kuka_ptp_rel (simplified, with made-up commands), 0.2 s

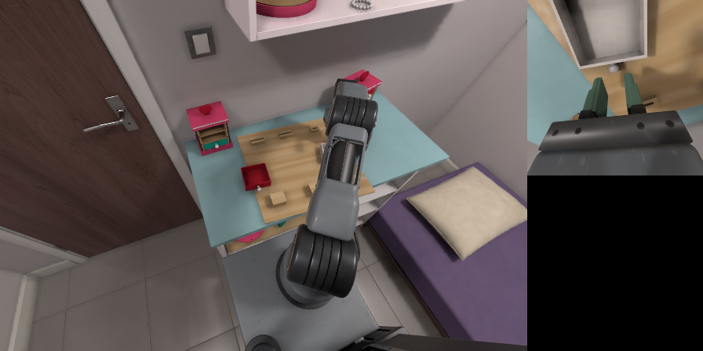R joints 39 65 54 -3 70 165, 507 -369 869, -16 6 -99, 37 93 -1, 28. Torso joints 521. Base. Camera 6 141 1536, 51 -20 -83, -37 -93 0

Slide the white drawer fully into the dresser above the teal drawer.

PTP_REL {A1 0.04, A2 0.91, A3 1.05, A4 -0.18, A5 -2.03, A6 -0.63}
